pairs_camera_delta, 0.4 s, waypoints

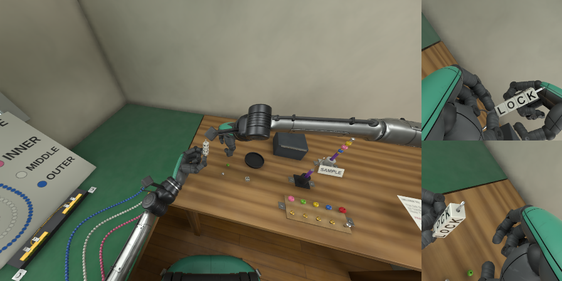R 50 27 509, -4 69 72, -30 -69 65, 15, tips 18 26 106, 18 68 108, 7 43 74, -10 41 66, -21 39 60. L -12 50 492, 95 -32 4, 26 69 -67, 0, tips 18 -37 106, 19 -56 109, 7 -44 67, -10 -42 60, -22 -41 54. Base. Head 0 38. Camera 1281, 0 -69 -72

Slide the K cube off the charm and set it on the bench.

R: position x=-47 y=-39 z=-71 rotation rx=-0.7 ry=-3.0 rz=-0.2 grip=+1 thumb thumb_x=+0 thumb_y=+0 thumb_z=+0 middle middle_x=+0 middle_y=+0 middle_z=+0 ring ring_x=+0 ring_y=-1 ring_z=+0 little little_x=+1 little_y=+0 little_z=-2 | L: position x=+0 y=+0 z=+0 thumb thumb_x=+0 thumb_y=-3 thumb_z=-1 index index_x=+0 index_y=+3 index_z=-2 middle middle_x=+0 middle_y=+0 middle_z=-1 ring ring_x=+0 ring_y=+0 ring_z=+0 little little_x=+0 little_y=+0 little_z=+0 | base forward=+0 left=+0 turn_left=+0.0
